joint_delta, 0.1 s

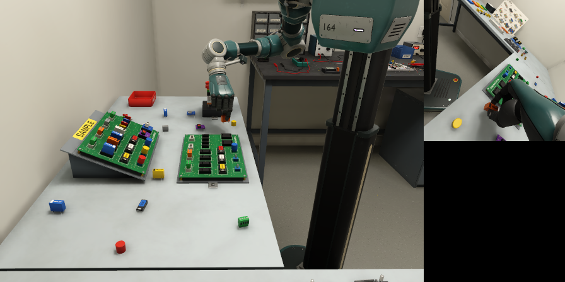R joints -52 27 42 126 84 -82 -79, 175 -317 61, 0 0 -100, 44 90 0, 0, tips 15 37 125, 17 59 126, 7 44 68, -9 40 60, -21 40 54. Torso joints 825. Base. Camera 876 420 456, -59 -68 -44, -76 65 1

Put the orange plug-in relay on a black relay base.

R552526455539462512613500t502515495i502485495m500500497r499501497l500501498 B500500500
